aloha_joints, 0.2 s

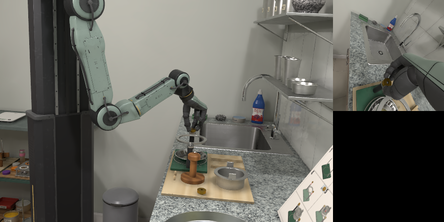R joints -79 6 113 8 -83 -10, 127 511 1051, -2 0 -100, -2 100 0, 23, tips 16 35 148, 31 75 149, 8 79 150, -13 52 67. Torso joints 833. Base. Camera 1224 -585 1466, -74 63 -22, 64 77 5
[-1.383, 0.106, 1.974, 0.140, -1.452, -0.172, 0.20, 0.016, 0.035, 0.148, 0.031, 0.075, 0.149, 0.008, 0.079, 0.150, -0.013, 0.052, 0.067, 0.833, 0.000, 0.000, 0.000]

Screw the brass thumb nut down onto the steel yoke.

[-1.474, 0.091, 1.990, -0.099, -1.447, 0.165, 0.07, 0.023, 0.046, 0.146, 0.030, 0.072, 0.148, 0.008, 0.071, 0.147, -0.013, 0.052, 0.067, 0.833, 0.000, 0.000, 0.000]
